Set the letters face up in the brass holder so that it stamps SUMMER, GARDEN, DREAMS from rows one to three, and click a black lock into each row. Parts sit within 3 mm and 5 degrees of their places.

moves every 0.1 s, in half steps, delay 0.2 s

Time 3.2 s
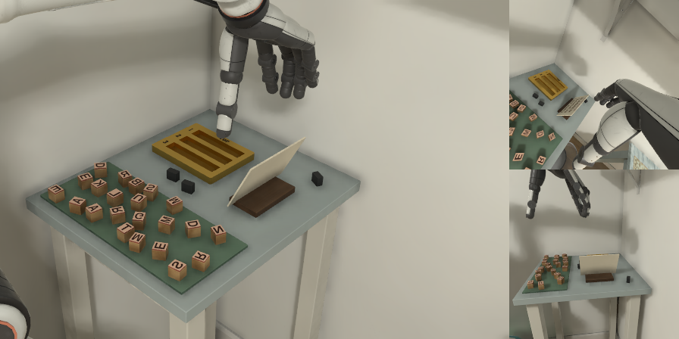C534 R507622473501600501550499587137t521485675i530648677m506649678r482650673l460647646e414564379

hold
Ri499500500m500498500
Ri497500500m500473498r500485502l500497502
Ri494500500m501437479r501441491l502469509
Ri493500499m502423446r502416458l509424494
Rm503445439r503429424l511414454
Rm502477457r501468434l507445436
Rr501494465l501486451
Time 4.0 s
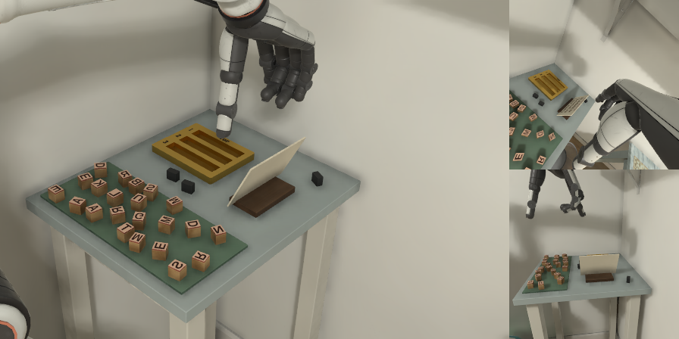C534 R507622473501600501550499587104t521484675i523646677m507573640r484573647l466588650e414564379

R500500500m500498491l499502478
Ri499501500m500500493r501500497l501501492
R497496499500502500500t500506501i500496500l501500495
R496492500500506500500t500511501i500490500
R492494501499510498500t500513501i500488500
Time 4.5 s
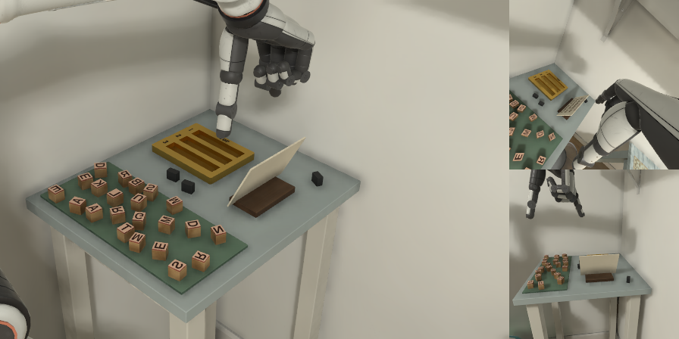C534 R507622473501600500550499587097t521484675i521644678m509562606r486556594l469555586e414564379

R487498501499516498500t500513500i500489500
R481504502499524498500t500512500i500488500
R475508503499532498500t500512500i500488500
R473512503499536498500t500513500i500489500
R469514505499540498500t500512500i500488495
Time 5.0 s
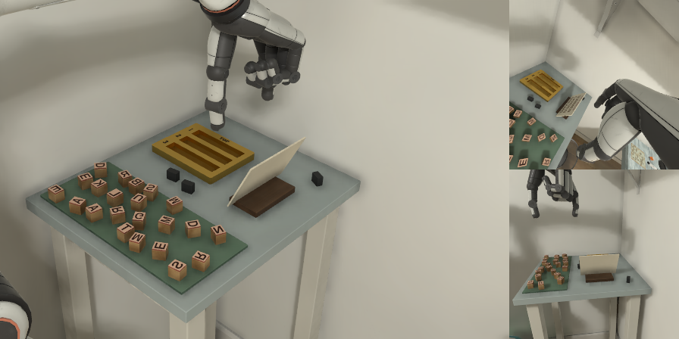C534 R503622474501600500564499577067t522505676i522624678m509562605r486557593l469555585e411564375

R467520504498544496500t500510499i500488488
R463522506498548496500t500509494i501488481
R461526506498552496500t500510487i502489484
R462528508497554497500t501509485i502490491
R462532508497554497500t500503491i502490497
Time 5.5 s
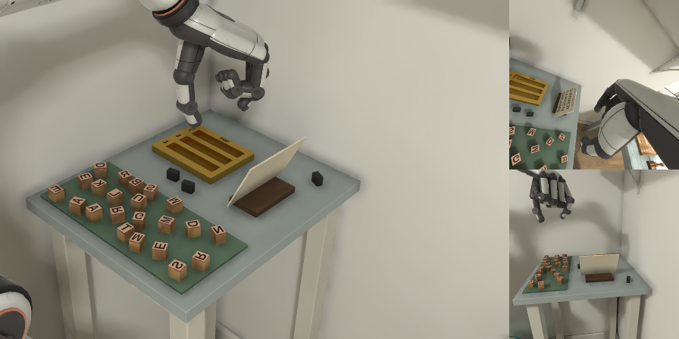C534 R494627475503600499589497545039t522523673i522603662m509562605r486557593l469555585e412565368

R459532507496554500500t501506490i501494499
R459534507496554500500t501510493i500495500
R459534507494556501500t502511495i500495500
R461536506495556502500t501508498
R459538507495556502500
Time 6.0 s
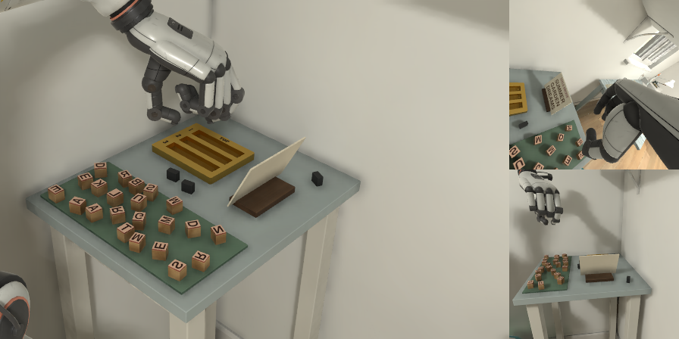C534 R484636477505600496600495494020t523536655i524592657m509562605r486557593l469555585e421563376

R459540505495554502500
R460540505495554504500t500501500
R462540504495556504500
R460542505495556504500t500502500
R460544505495556504500t500499500
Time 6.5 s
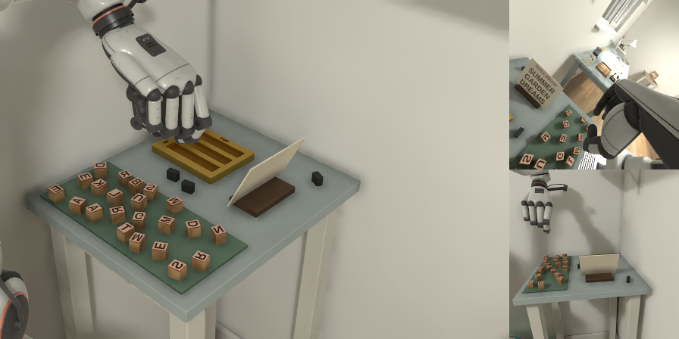C534 R473645479501600492584495445012t524542654i525589657m509562605r486557593l469555585e425563396

R460544505496556506500t501504499i501495498m500500498r500501499l501500499
R464542503496552506500t500503500i500499500m500500501r500501500l501500500
R469540503496544506500t501504499i501496499m500500499r500500499l501500499
R474536501498536505500t500500501i500502501m500500502r500500501l500500501
R482530499500526504500
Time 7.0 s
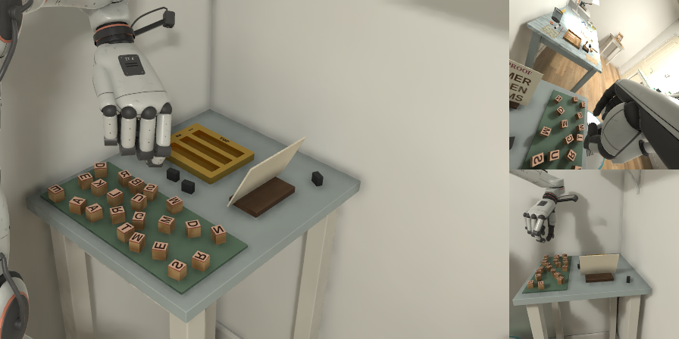C534 R462657480495599490547493412008t524545654i525587656m509561604r486557593l470555584e428567415

R488520499500516504500
R495512498499508503500
R499506498501504502500
R499504498
hold
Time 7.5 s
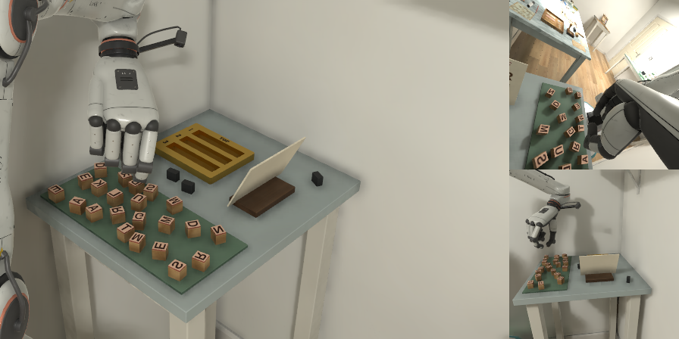C534 R459663481491599490530493405009t524545655i525588657m509561606r486557594l469555585e430570421

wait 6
R501498497
hold
R500498496
hold
R501498497
hold
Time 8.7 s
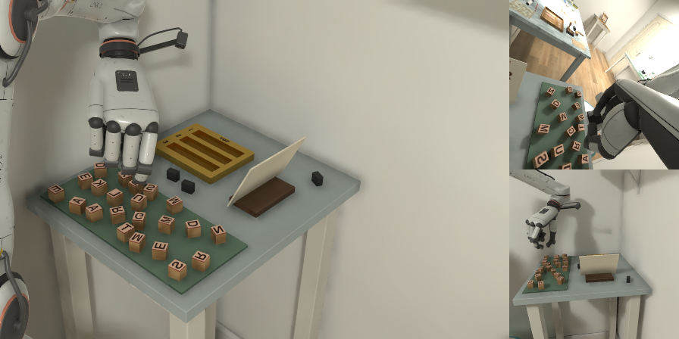C534 R458663481491599490530494405009t524545655i525588657m509561606r486557594l469555585e430570421

R499494498
R496490500
R489496505
R482514508
R474534511
R471548513501500502500
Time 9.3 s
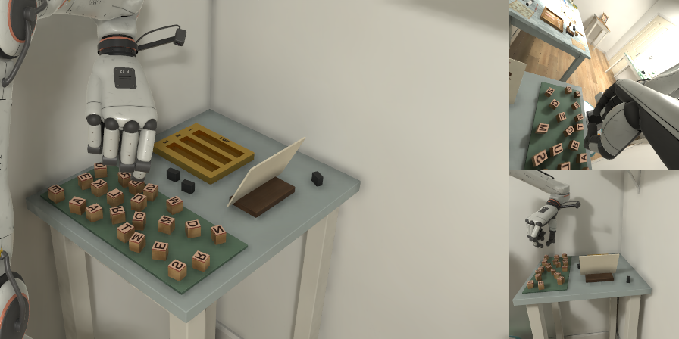C534 R457662481491599491530494405009t524545655i525588657m509561606r486557594l469555585e430570421

R474554511
R477556508
R483548506
R488536503
R496522500
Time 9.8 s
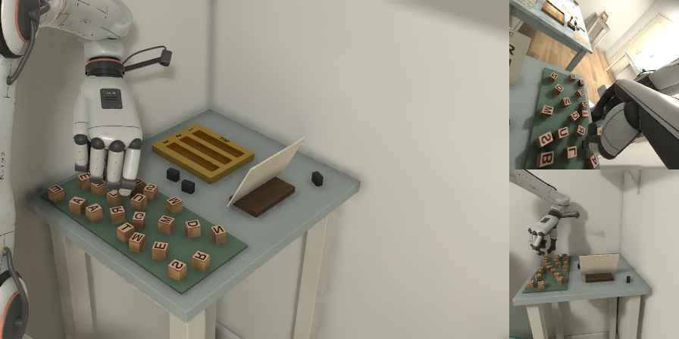C534 R450675485490599490530493405009t524545655i525588657m509561606r486557594l469555585e429573428

R499512498
R502504499
hold
R499500498
hold
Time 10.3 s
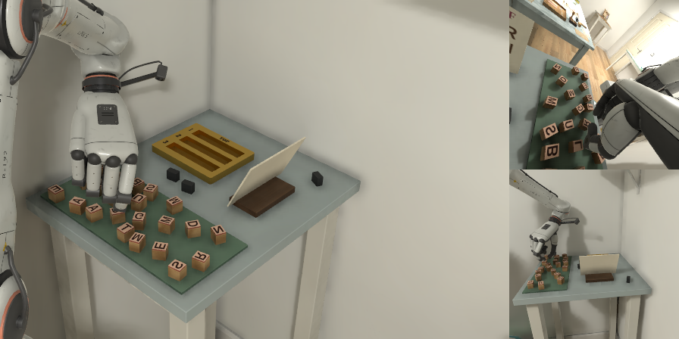C534 R449682486490599491530494405009t524545655i525588657m509561606r486557594l469555585e429574430

R501498497
hold
hold
hold
R500502500
R500508500500502500500
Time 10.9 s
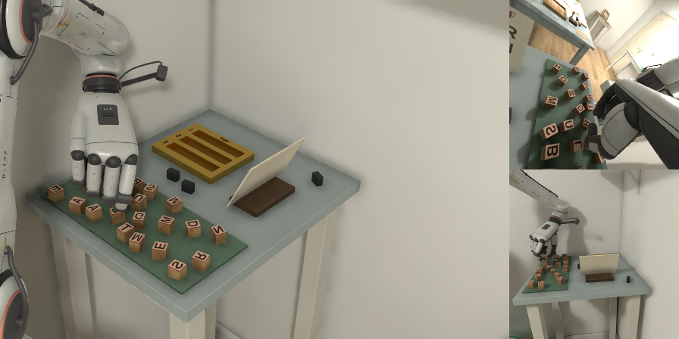C534 R449682486490599491530494405009t524545655i525588657m509561606r486557594l469555585e429574430

R500514500
R502516499
R501516497
R501516497
R501512497
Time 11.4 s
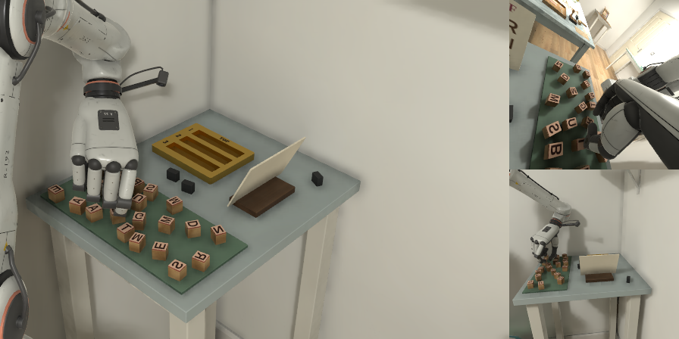C534 R449685486490599491529494405009t524545655i525588657m509561606r486557594l469555585e429575432

R501506497
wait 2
Rt500503500i500497500
Rt500505500i500495500
Rt500505500i500495500
Rt500504500i500495500
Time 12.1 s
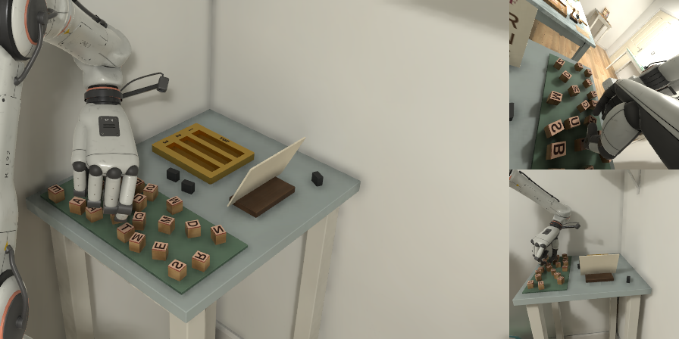C534 R449688486490599491529494405008t524545655i525588657m509561606r486557594l469555585e429576433

Rt500498499i500499499
Rt500501498i500497498m500500498r500500499l501500498
Rt501503498i501495497m500499495r500500496l501501496
hold
Rm500500495r500500496l501501496
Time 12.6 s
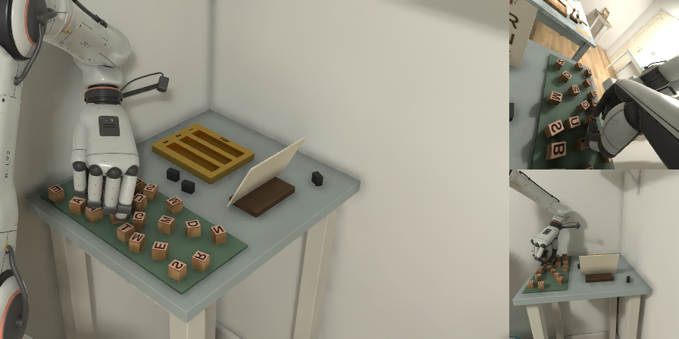C534 R449688486490599491529494405004t524548654i525584657m509561605r486557594l470555585e429576433

Rt501505498m500500495r500500496l501501496
Rr500500496
Rm500500496r500501496l500501497
Rt500505498m500500496r500501496l500501497
hold
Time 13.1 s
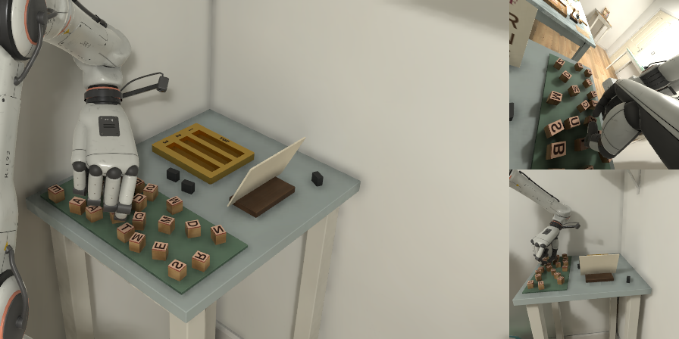C534 R449688486490599491529494405003t525548655i526583656m509561597r486557587l470557578e429576433

R501490497m500501496r499501496l500501497
R501480497
R502464499
R504454500501498502500m500502498r500502498l500501498
R522450505500484500500
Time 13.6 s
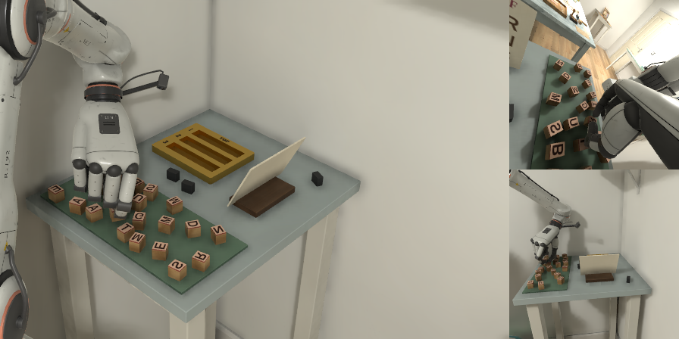C534 R449686486490599491529494405004t524548655i526583656m509562591r486558581l469559574e429575432

R543454513500466500500
R556464521500454500500
R562474525497448499500
R562478527499444498500
R561482528499444498500
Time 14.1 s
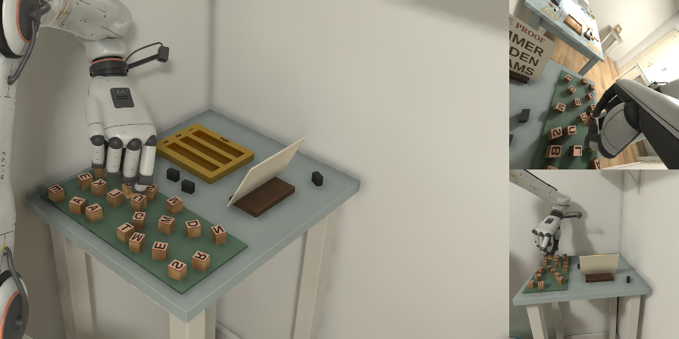C534 R457674489491599489550495413005t524548655i526583656m509564589r486560579l469560572e429573428

R555484526499444498500
R554486528500444496500
R551488530500444496500
R546490530501442497500
R543490531501442497500
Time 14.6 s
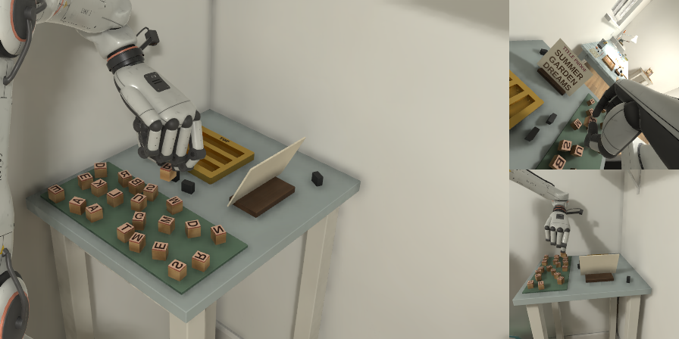C534 R473669497499599485586494450005t524548655i526583656m509564589r486560579l469560572e429571424

R539492533501444497500
R535494535501442497500
R533494534504442498500
R529494535504444498500
R525496535504444498500
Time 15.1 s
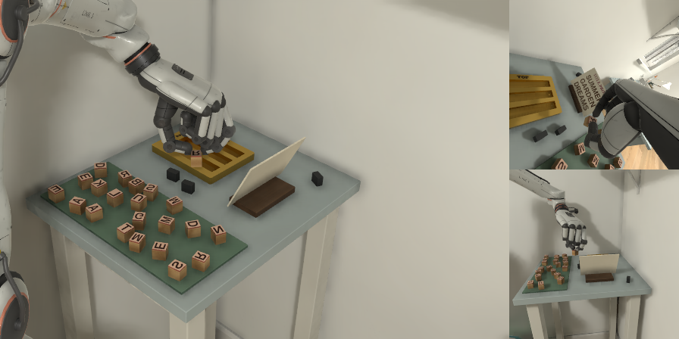C534 R485668506508599485600492501005t524548655i526583656m509564589r486560579l469560572e429568416

R521498537504442498500
R519496537504442498500
R515498539502444499500
R513498538504444498500
R509500540504444498500
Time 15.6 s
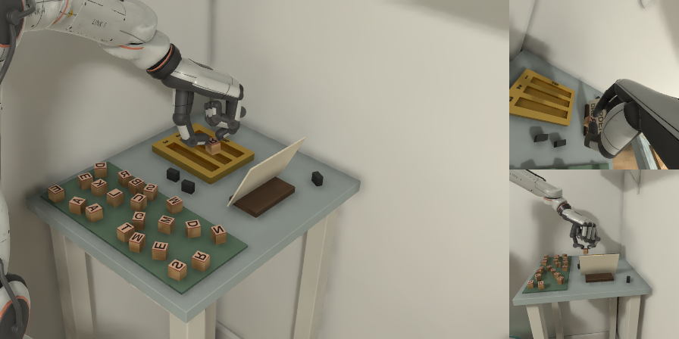C534 R492667517515598491585492553005t524548655i526583656m509564589r486560579l469560572e430566410

R506500539504446500500
R505500535504452500500
R502500530504460500500
R501502526503466501500
R500502524503468501500
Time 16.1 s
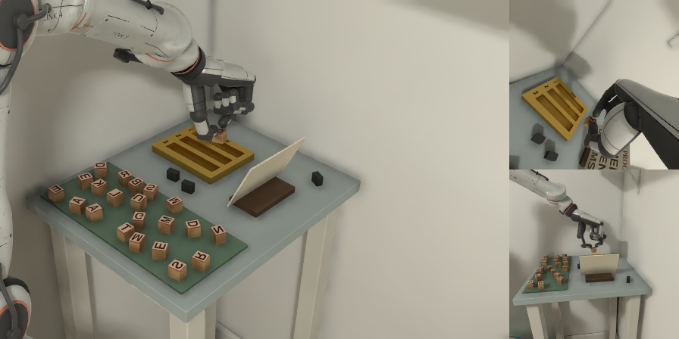C534 R494667528519598499549491587005t524548655i526583656m509564589r486560579l469560572e433566410

R500500524504470500500
R497502523504472500500
R495502524503470501500
R494502525501468502500
R492504530503464501500
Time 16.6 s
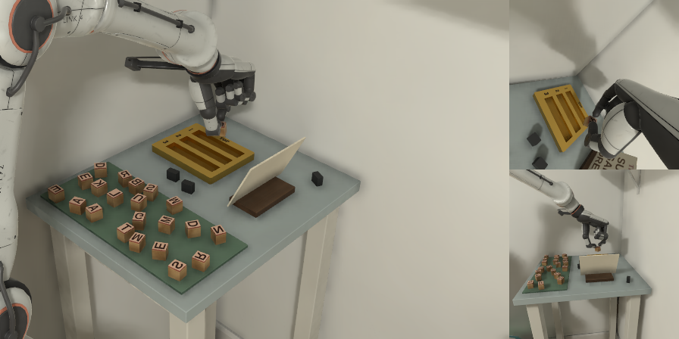C534 R494668536519598506521490597005t524548655i526583656m509564589r486560579l469560572e437568413

R491504535503460501500
R488506541503454501500
R482510548503448501500
R480514553503446501500
R476518555503444503500
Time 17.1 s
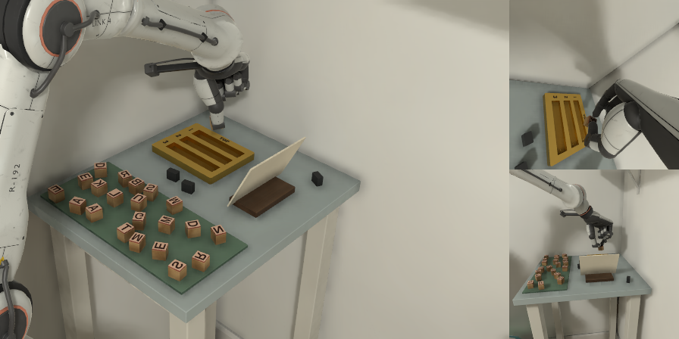C534 R492669545517598512486490598005t524548655i526583656m509564589r486560579l469560572e443572421

R476520548503448503500
R477522541503456503500
R480524533503466503500
R485526524501476502500
R492520512501488502500
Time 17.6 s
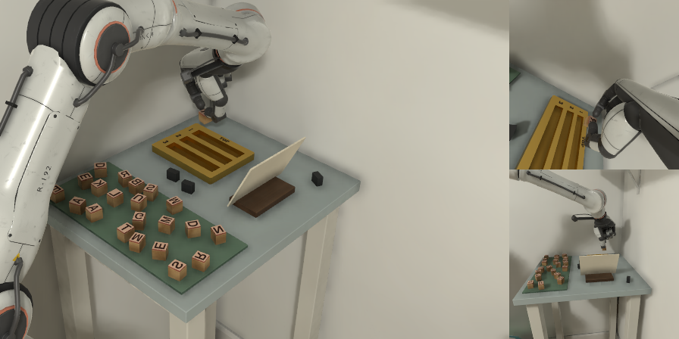C534 R485674559510598520441490580005t524548655i526583656m509564589r486560579l469560572e453585438

R495512504501496502500
R500506500
hold
hold
hold
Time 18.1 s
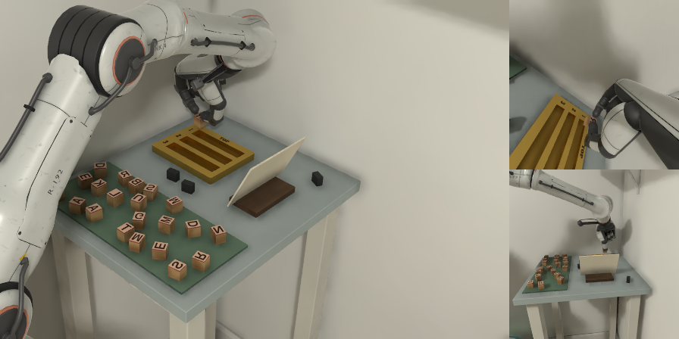C534 R483679563507598521432489573005t524548655i526583656m509564589r486560579l469560572e456591443

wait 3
R499504498501500502500
R497510497502500504500
R496516495506500499500
R496516495510500493500
R496514495
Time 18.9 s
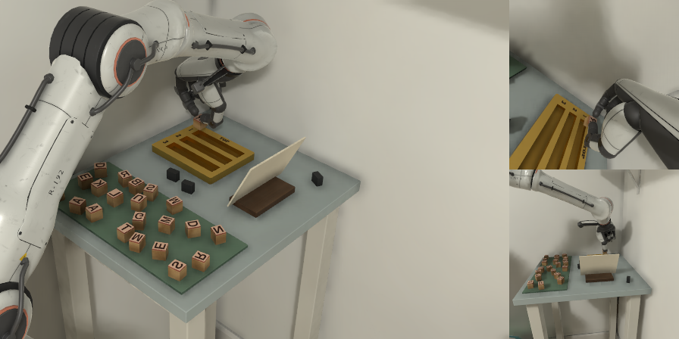C534 R483680563505598521433488573005t524548655i526583656m509564589r486560579l469560572e456591443

R499512498
R501506497
hold
R498498495
hold
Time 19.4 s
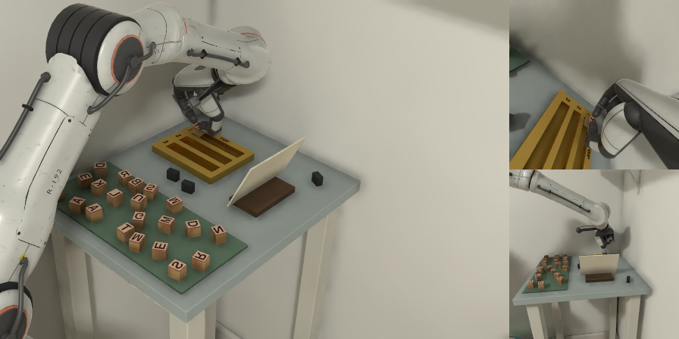C534 R482684563508596525432487572005t524548655i526583656m509564589r486560579l469560572e455590443

R498498496498500501500
R499498498495500504500
R501498502491498509500
R505502502487498510500
R504504500489500509500
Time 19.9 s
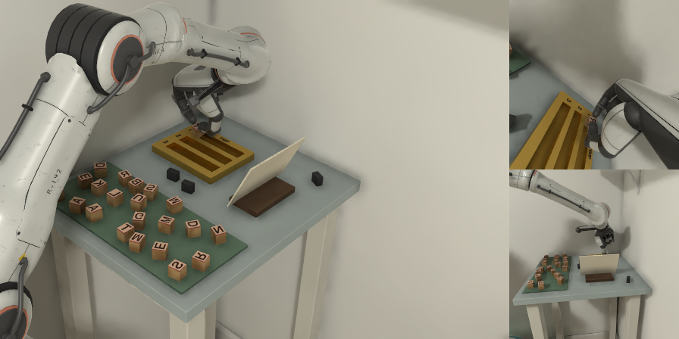C534 R482684562507597524432487573005t524548655i526583656m509564589r486560579l469560572e456590443

R503504501493500508500
R501502502
R499504503
R498502501
R498502501t502505498i501496499r499501500
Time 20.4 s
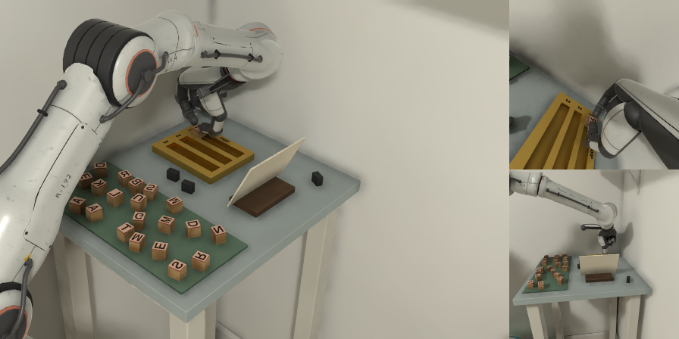C534 R482686563499599515433488573005t524548655i526583656m509564589r486560579l469560572e459597447

hold
R499500498
hold
hold
Rt500504498i500497498
